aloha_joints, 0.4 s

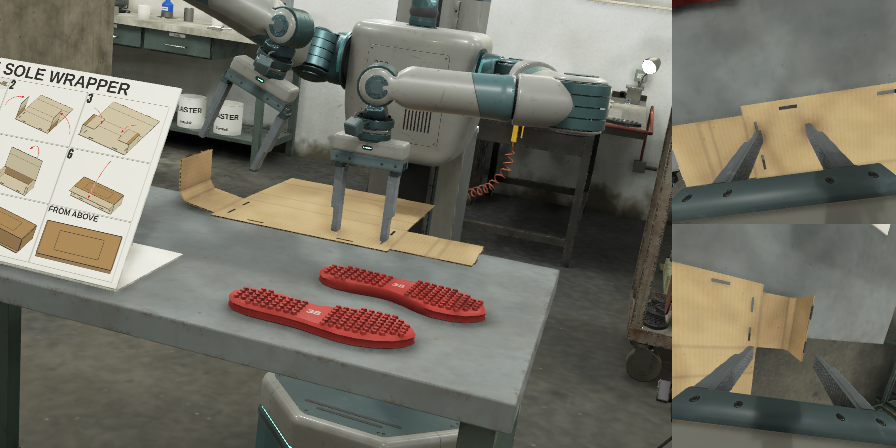R joints 117 30 -111 116 -77 96 76, 523 -210 922, 2 -37 -93, 6 -93 37, 110. L joints 94 28 -93 104 -87 88 -100, 578 90 835, 0 0 -100, 6 -100 0, 80. Torso joints 561. Base. Camera 2040 569 1278, -90 -33 -27, -37 92 12
[1.643, 0.482, -1.616, 1.822, -1.517, 1.543, -1.748, 0.62, 2.043, 0.531, -1.931, 2.023, -1.344, 1.677, 1.320, 0.86, 0.561, 0.000, 0.000, 0.000]

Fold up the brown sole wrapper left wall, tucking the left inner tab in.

[1.636, 0.484, -1.621, 1.822, -1.522, 1.538, -1.751, 0.62, 1.978, 0.755, -1.886, 2.061, -1.361, 1.492, 1.182, 0.86, 0.560, 0.000, 0.000, 0.000]
